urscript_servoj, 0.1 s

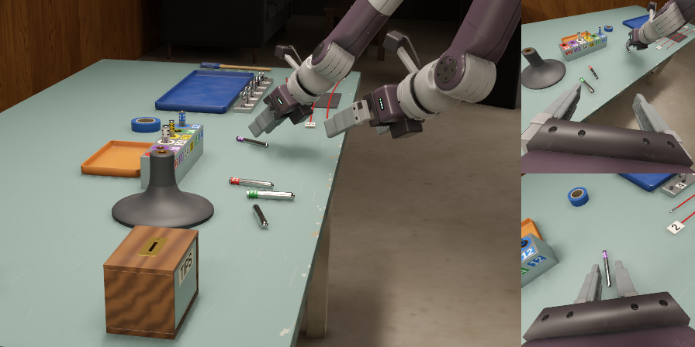R joints 1 34 53 58 -106 23 -50, 630 -283 860, 61 -38 -69, -54 -84 0, 27. L joints 3 -11 72 98 119 48 15, 449 63 962, 60 -62 -50, -75 -65 -9, 94. Torso joints 690. Camera 482 1337 1296, 9 -95 -31, -100 -10 2
servoj([0.0185, 0.5945, 0.9285, 1.0078, -1.8495, 0.3987, -0.8691]) # right
rq_move(182) # right
servoj([0.0506, -0.1936, 1.2554, 1.7185, 2.0728, 0.8332, 0.2572]) # left
rq_move(0) # left
set_torso([0.690])

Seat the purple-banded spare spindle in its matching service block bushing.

servoj([0.0122, 0.6079, 0.9339, 0.9938, -1.8535, 0.4035, -0.8585]) # right
rq_move(188) # right
